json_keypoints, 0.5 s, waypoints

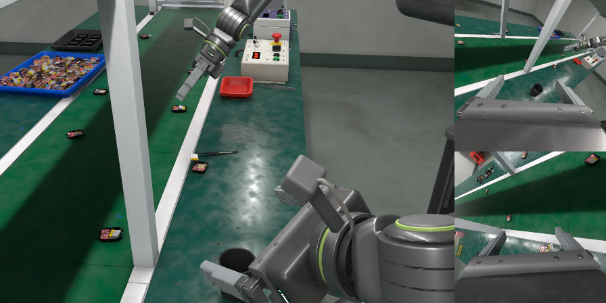R 328 -540 955, 74 -1 -67, -43 -77 -47, 105. L 624 46 1077, -2 -90 -44, -95 -12 29, 110. Camera 880 325 1400, -54 -67 -51, -78 62 0
{"right": {"points": [238.7, -538.5, 1035.2, 354.7, -491.5, 984.1, 301.2, -587.6, 925.9]}, "left": {"points": [626.8, 154.1, 1129.5, 562.5, 38.5, 1096.1, 685.8, 53.9, 1058.1]}}

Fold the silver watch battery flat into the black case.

{"right": {"points": [280.5, -539.9, 1008.5, 351.3, -526.4, 906.7, 296.8, -561.3, 886.7]}, "left": {"points": [626.7, 154.2, 1129.3, 562.3, 38.5, 1096.0, 685.7, 53.8, 1058.1]}}
